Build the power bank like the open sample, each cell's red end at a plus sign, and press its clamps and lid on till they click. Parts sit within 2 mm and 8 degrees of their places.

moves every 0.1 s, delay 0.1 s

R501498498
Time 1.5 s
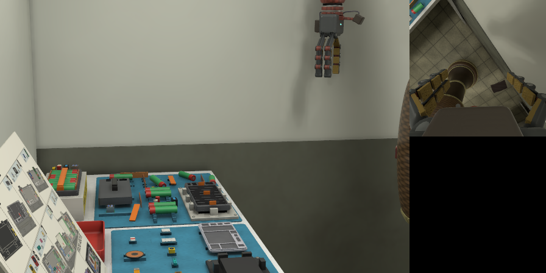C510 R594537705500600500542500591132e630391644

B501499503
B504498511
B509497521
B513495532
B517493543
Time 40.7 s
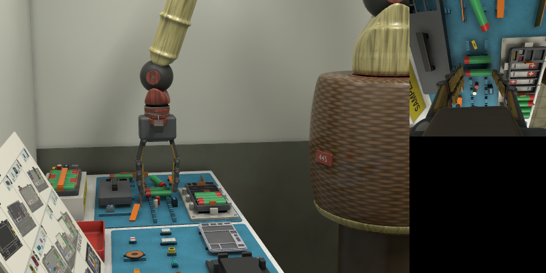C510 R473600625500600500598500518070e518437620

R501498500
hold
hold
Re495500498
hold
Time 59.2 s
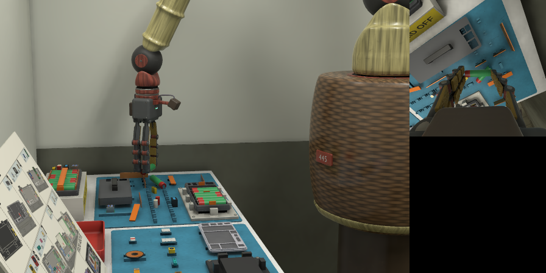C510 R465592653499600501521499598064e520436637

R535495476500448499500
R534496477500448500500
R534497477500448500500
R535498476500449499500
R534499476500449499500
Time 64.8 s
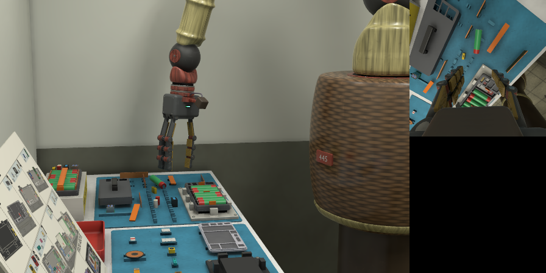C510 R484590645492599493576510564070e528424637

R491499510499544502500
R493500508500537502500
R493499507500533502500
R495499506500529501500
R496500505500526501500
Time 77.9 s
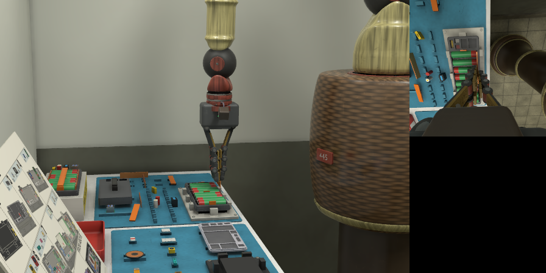C510 R511592624500600500598500518001e526419622

hold
hold
R501499500500500501500e503502500
R501501500500500502500
R502504499
R501504499
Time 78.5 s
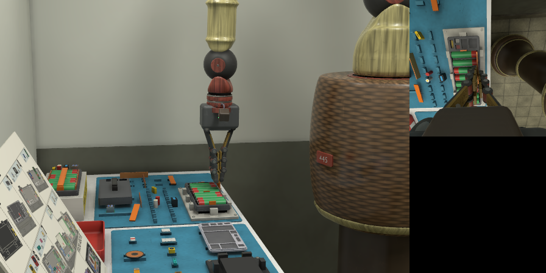C510 R512593624498600500598501518001e527421622

R502506499
R502506500
R502504500
R501501500
R501499500
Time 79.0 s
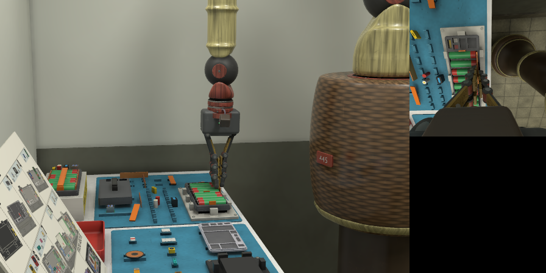C510 R512597624498600500598502518001e525424622

Re516505498
Re516505497
R501499499
Re516503497
Re494500502
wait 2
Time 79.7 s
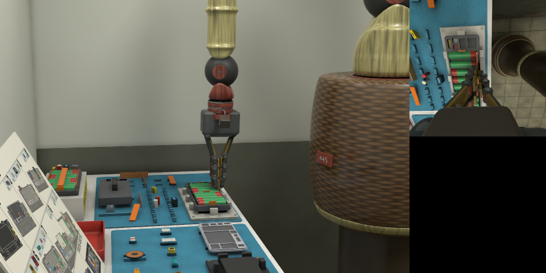C510 R511597624498600500598502518001e524424622

R501497500
R501496500499500501510
R501496500499500501506
R502498499
hold
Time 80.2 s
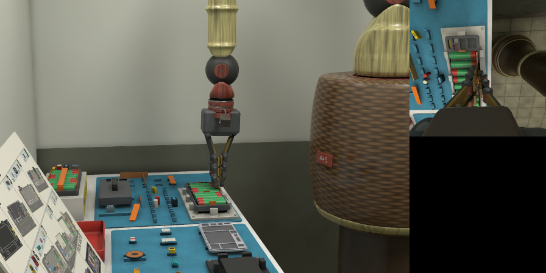C510 R512596624497600500598503518001e524423622

hold
R500498500500500500500
hold
hold
hold
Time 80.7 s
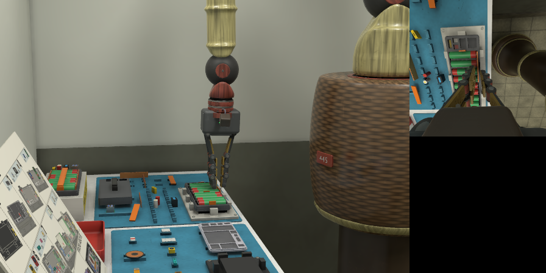C510 R511596624497600500598503518012e523423623

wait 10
R502495500
R500491500
R494489504
R489490509
R488493509
R491496507
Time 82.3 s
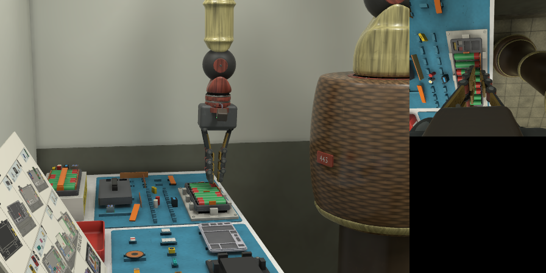C510 R509593626497600500598503518012e522420624

R493498506500500499500
R493497506
R493497505
R493497504
R493498505
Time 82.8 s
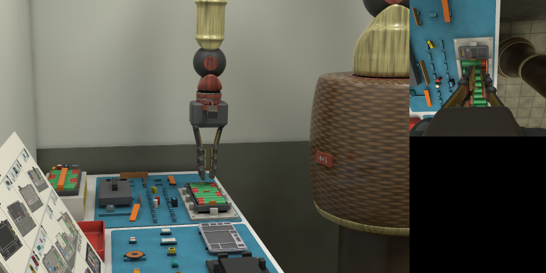C510 R504592629498600501598502518012e520419626

R493498505
R493497506
R493497506
R493497506
R492498507
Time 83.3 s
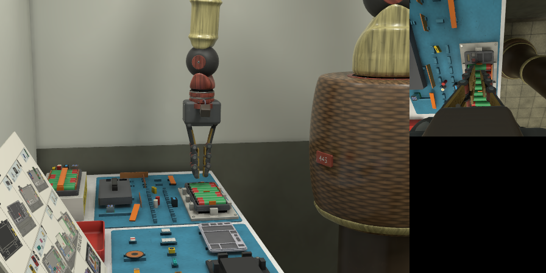C510 R500592632498600500598502518012e519419628

R476498517
R458498530
R448500538500500499500
R447503539
R449505537
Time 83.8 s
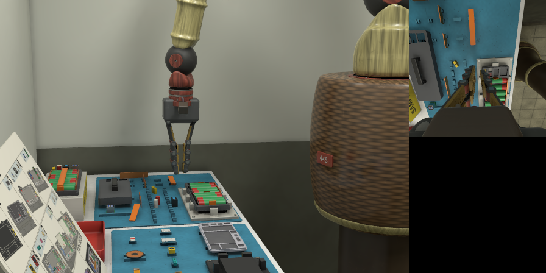C510 R483592643499600500598501518012e518424635

R453506534501500500500
R465507526
R478508516
R490507507
R498504502
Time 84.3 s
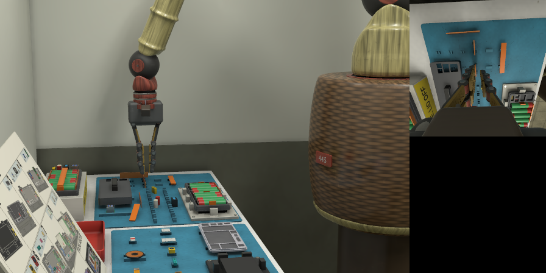C510 R461596658501600500598499518012e513437642

R502503499
R502502499
hold
hold
hold
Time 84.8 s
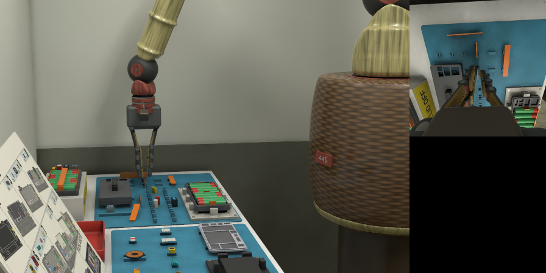C510 R461599659500600500598500518012e512439642

hold
R501502499
R501506499
R501507500500499500500
R501505500
R502503500
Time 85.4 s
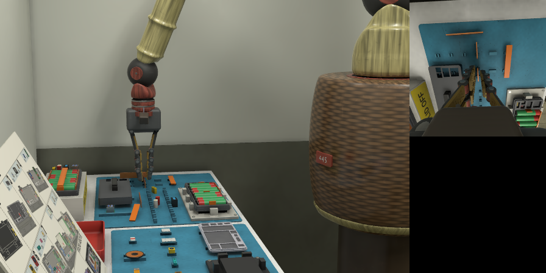C510 R460601659500600500598500518012e511441643

R502502499
hold
hold
R502498500500500500488
hold
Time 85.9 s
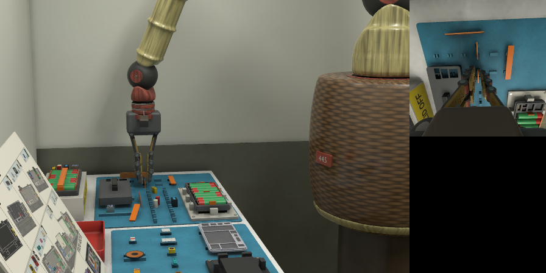C510 R460603659500600500598500519012e511442643

hold
R501498499
hold
hold
hold
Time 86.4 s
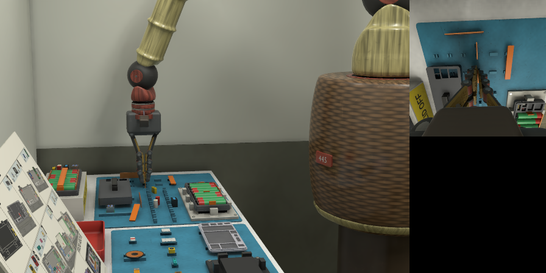C510 R460603659500600500598500519002e511442643

hold
hold
hold
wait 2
R501492500
R502485499
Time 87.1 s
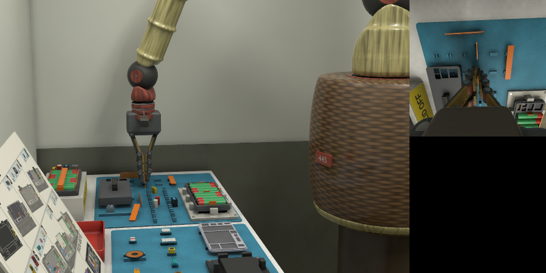C510 R460603659500600500598500519001e511442643

R507482495
R514483488
R525483477
R535482468
R542483462500501499500
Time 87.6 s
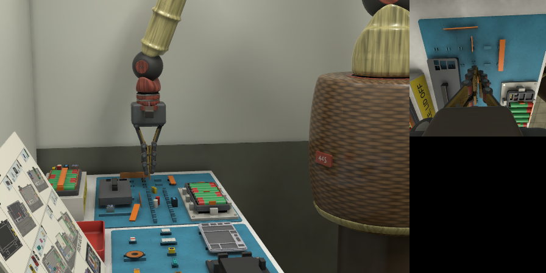C510 R466595654500600500598500519001e514433640

R544485461
R543489462
R540494466
R530499474500500499500
R519503483
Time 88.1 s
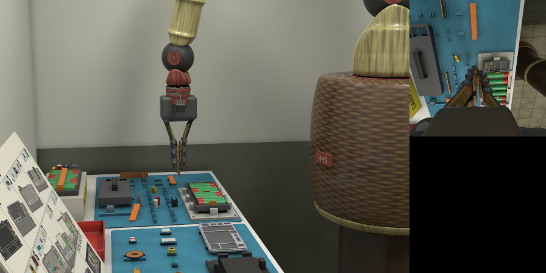C510 R488589635500600501598500518001e519421629

R509505492
R503505498
R501504500
R502502500
R502500499500500500500
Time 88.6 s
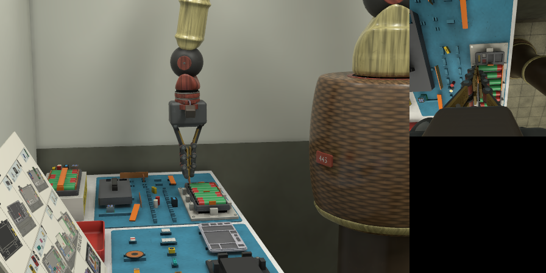C510 R492592631501600501598499518001e518422626

R501498499
hold
hold
R501500500500500501500
R501501500
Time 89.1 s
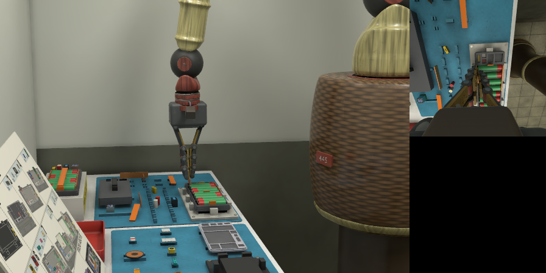C510 R492593631501600501598499518001e518422626

R502503500499500501500
R501504500
R501505500
R501505500
R501504499
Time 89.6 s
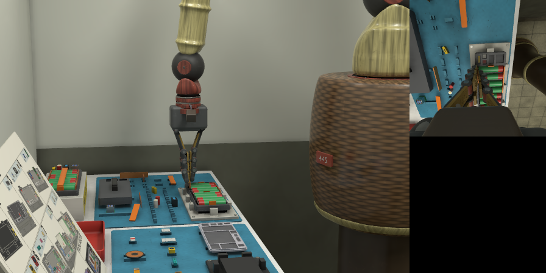C510 R492595631500600500598500518001e516424627

R502502499
hold
hold
hold
R501497500
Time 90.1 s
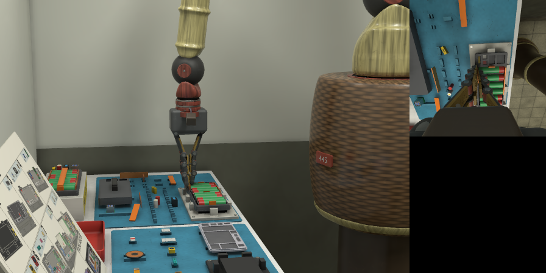C510 R492597631500600500598500518001e516426627

R501496500500500500510
R501496499500500500506
hold
hold
R502499500
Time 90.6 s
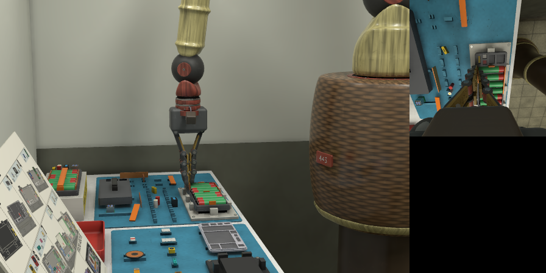C510 R492596631500600500598500518001e516425627

hold
hold
hold
R501494499
R500490500
R496489506
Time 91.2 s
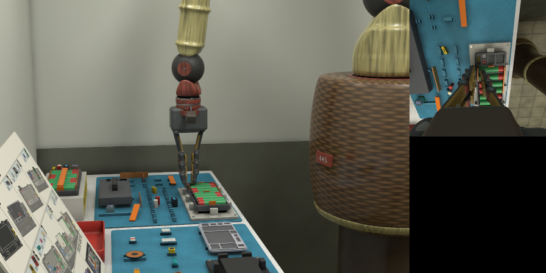C510 R492595631500600500598500518012e516425627

R491490513
R481491526
R472493537
R466495544
R466498545501500500500
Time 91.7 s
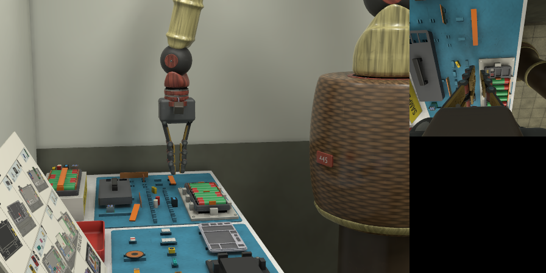C510 R482591643500600500598500518012e518424633

R465500546
R465502546
R467505544
R470507540
R478508530
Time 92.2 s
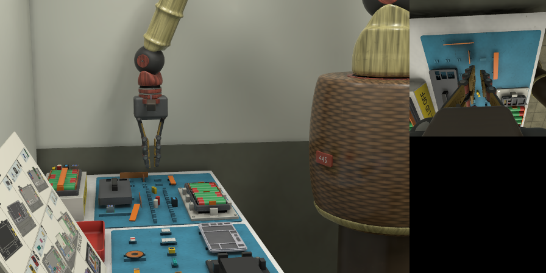C510 R463594667501600500598499518012e516434646

R486507519
R495506507
R499504501
R502504499
R501502500
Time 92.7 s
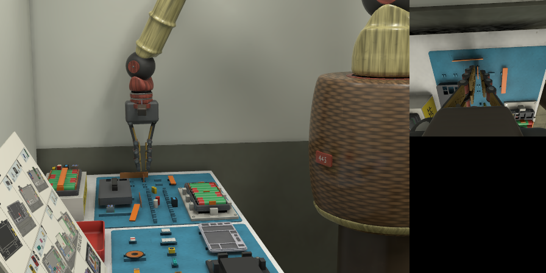C510 R458598674501600500598499518012e514442651

hold
hold
hold
hold
R502502499
R502506499
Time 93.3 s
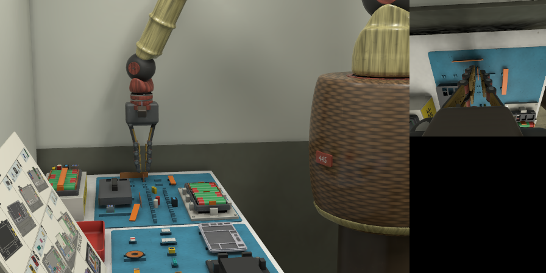C510 R458599674500600501598500518012e513443651

R502507499
R501505499500500501500
R501503499
R502501499
R501499500
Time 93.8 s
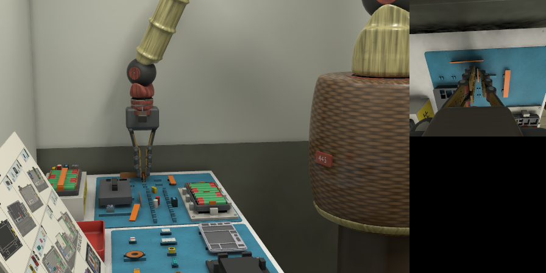C510 R458602674500600500598500518012e513446651

R501499500500500500488
hold
hold
hold
hold
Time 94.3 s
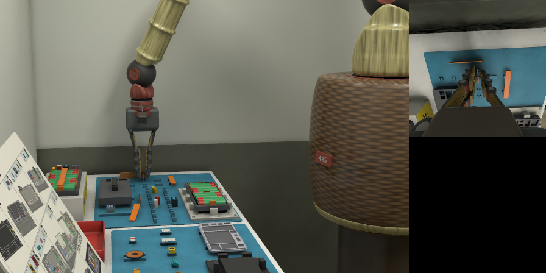C510 R458603674500600500598500518012e512446651

hold
hold
hold
hold
hold
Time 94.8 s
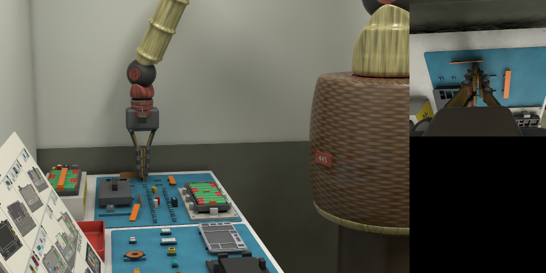C510 R458603674500600500598500518001e512446651

hold
hold
R502491499
R502485498
R505484492
